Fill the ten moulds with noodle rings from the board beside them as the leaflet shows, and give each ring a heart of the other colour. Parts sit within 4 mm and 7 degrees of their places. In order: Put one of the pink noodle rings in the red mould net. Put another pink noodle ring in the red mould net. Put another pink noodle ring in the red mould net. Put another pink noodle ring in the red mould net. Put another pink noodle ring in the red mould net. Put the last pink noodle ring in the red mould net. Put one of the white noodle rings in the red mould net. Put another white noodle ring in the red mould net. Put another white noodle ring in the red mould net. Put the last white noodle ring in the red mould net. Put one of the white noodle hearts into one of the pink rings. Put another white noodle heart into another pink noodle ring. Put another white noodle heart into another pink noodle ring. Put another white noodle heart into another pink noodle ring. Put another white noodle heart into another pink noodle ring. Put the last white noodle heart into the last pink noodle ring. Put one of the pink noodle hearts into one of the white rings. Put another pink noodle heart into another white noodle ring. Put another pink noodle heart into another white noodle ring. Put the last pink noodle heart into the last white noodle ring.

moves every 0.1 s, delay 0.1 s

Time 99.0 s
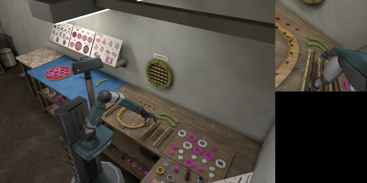C536 R521819571500600500591500542081t515499624i524594625m506595626e436710526

R525502466500508500500
R530502461500509500500
R532502457500510499500
R533502455500510499500
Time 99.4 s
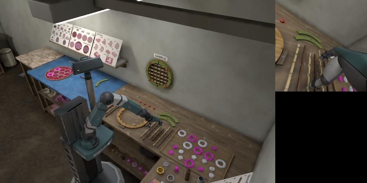C536 R533820556500600500595500531081t515499624i524594625m506595626e442713522

R533502455500510500500
R533503455500509500500
R533502455499509499500
R532502454500508499500
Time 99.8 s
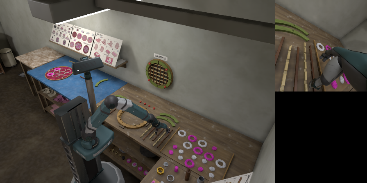C536 R549821536500600500599500515081t515499624i524594625m506595626e450717517

R532502455500508499500
R533502455500508500500
R533502455500508500500
R532502455500507499500
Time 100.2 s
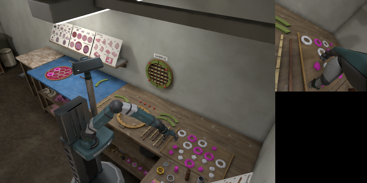C536 R562822520499600500600501504081t515499624i524594625m506595626e459725510

R532502455500507499500
R532503455500507499500
R532503456500506499500
R532503457499506499500
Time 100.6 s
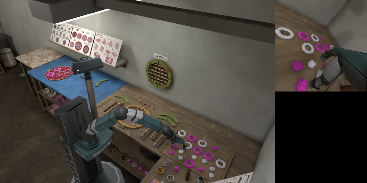C536 R578823499500600500600501492081t515499624i524594625m506595626e468736503

R531504458500505499500
R529506460500505499500
R524507466500504499500
R519507474500503499500
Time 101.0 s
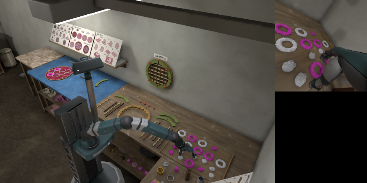C536 R591826483499600500599501485081t515499624i524594625m506595626e477753497

R512507483500502499500
R506507491
R503504496
R501501498
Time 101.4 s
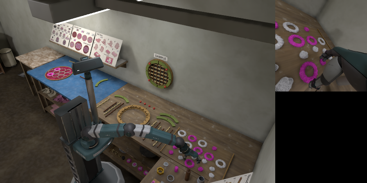C536 R595828478500600500598500483081t515499624i524594625m506595626e480761494

R500500499500500500500
hold
hold
R499502501
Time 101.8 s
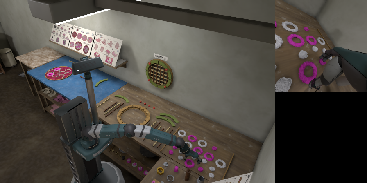C536 R595828478500600500598500483081t515499624i524594625m506595626e480761494

R499503503
R498506505500499500500
R498509506
R498512506
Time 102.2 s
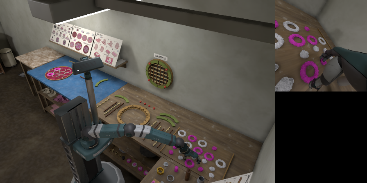C536 R594830479500600500599500483081t515499624i524594625m506595626e480760495

R498514506500499500500
R498515504
R499513502
R499509501
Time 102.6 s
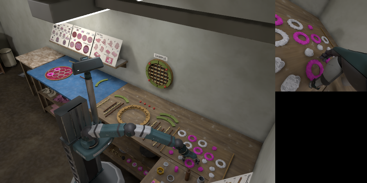C536 R594836481500600500599500484081t515499624i524594625m506595626e480762496

R500505501
R500502501
R500501500
hold
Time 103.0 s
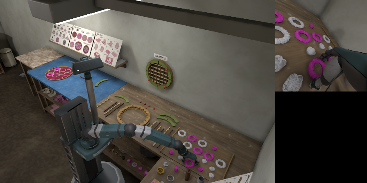C536 R593838482500600500599500484081t515499624i524594625m506595626e480762496

hold
Rt500506500i499495500m500495500
hold
Rt500506500i500495500
Rt500506500i500495500m500495500
Rt500501500i501500500m500495500
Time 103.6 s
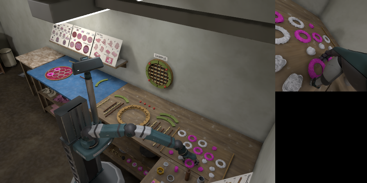C536 R593838482500600500599500484072t515504624i524590625m506591625e480762496

Ri500501500m500495500
Rt500503500i500499500m500499500
Rt500508501i499496500m500498500
Rt501513500i499494500m500496499
Rt501513500
R500497500i500494501m500494500
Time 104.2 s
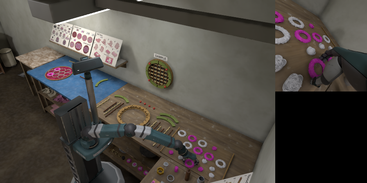C536 R593838482500600500599500484068t515507624i524589625m506590625e480762496

R500492500i500493500m500494500
R498484503t500510500
R494476508500499500500
R486473518500498500500
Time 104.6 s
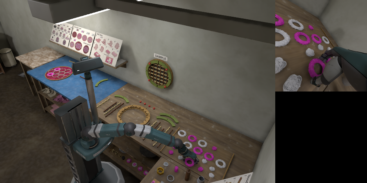C536 R592832483500600500599500485066t515507624i524588625m507588625e479757497

R477476529500496500500
R470481537500495500500
R468487541500494501500
R467492542500494501500
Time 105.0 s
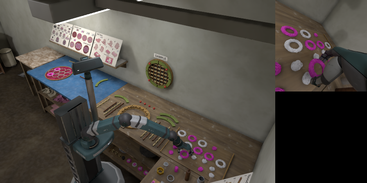C536 R580824497501600500600499492066t515507624i524587625m507588625e470737503

R467495543500494501500
R466497544500493501500
R467497544500493501500
R467498544500493501500
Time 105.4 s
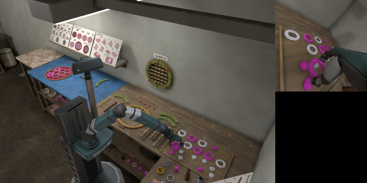C536 R565822515501600500600499502066t515507624i524587625m507588625e460725510

R467498544500493501500
R467497544500492500500
R467497544500492500500
R466497545500492501500
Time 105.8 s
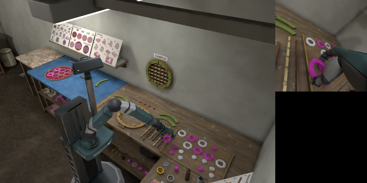C536 R549821535501600500599499516066t515507624i524587625m507588625e451718516

R466497545500491501500
R467497545500491501500
R467498545500491501500
R467498544500490501500
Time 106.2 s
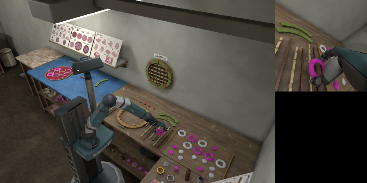C536 R534820553500600500596500529066t515507624i524587625m507588625e442713521

R468498542500490500500
R472497538501491500500
R476498532501493501500
R482499525500495501500
